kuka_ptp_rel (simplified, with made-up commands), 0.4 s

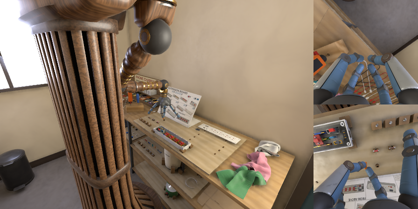R joints 93 -55 -80 96 -54 -85 -37, 550 58 103, 1 0 -100, 92 40 0, 5, tips 0 -12 179, 135 0 167, 0 13 179, -137 0 165. L joints 89 79 -117 94 76 -64 1, 494 653 130, 0 0 -100, -98 18 0, 24, tips 0 22 179, 21 0 179, 0 -21 179, -22 0 179. Torso joints 510. Camera -393 -626 677, 72 58 -37, 63 -78 0

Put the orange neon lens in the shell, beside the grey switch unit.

R: PTP_REL {A1 -11.55, A2 2.50, A3 7.82, A4 14.46, A5 5.11, A6 -4.40, A7 -9.87}
R: GRIP(0.0)
L: PTP_REL {A1 -0.07, A2 -0.04, A3 0.01, A4 -0.12, A5 0.03, A6 -0.01, A7 -0.04}
L: GRIP(23.7)
